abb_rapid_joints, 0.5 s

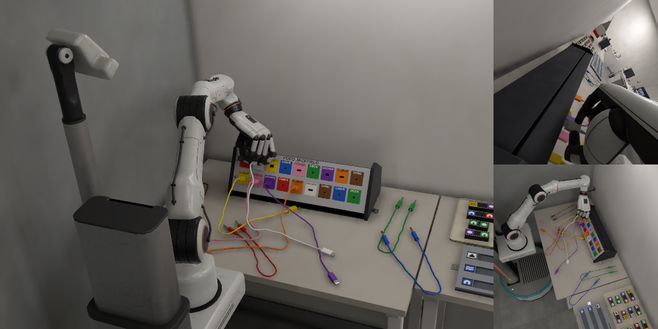R joints -15 44 64 -73 122 61, 650 43 129, -31 0 -95, -3 -100 1, 5, tips 25 49 154, 25 86 155, 9 64 88, -14 62 79, -31 60 72. Torso joints 442. Base. Camera -1021 -693 1178, 79 36 -50, 38 -92 -7
MoveAbsJ [-15.2,44.4,64.5,-73.4,122.4,61.5], vmax, fine, tool0;
g_MoveTo 5.2;
Set_thumb [24.7,48.5,154.2];
Set_index [25.3,85.6,155.3];
Set_middle [9.1,64.5,88.4];
Set_ring [-14.4,61.8,79.1];
Set_little [-31.3,59.5,71.8];
Set_torso [442.5];
Set_base [0.0,0.0,0.0];

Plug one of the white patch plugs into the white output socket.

MoveAbsJ [-15.1,45.4,63.0,-73.8,123.0,60.7], vmax, fine, tool0;
g_MoveTo 0.0;
Set_thumb [28.7,75.8,140.1];
Set_index [31.3,58.6,138.5];
Set_middle [9.1,63.5,89.4];
Set_ring [-14.4,60.8,80.1];
Set_little [-31.0,59.4,72.2];
Set_base [-0.1,0.0,0.0];
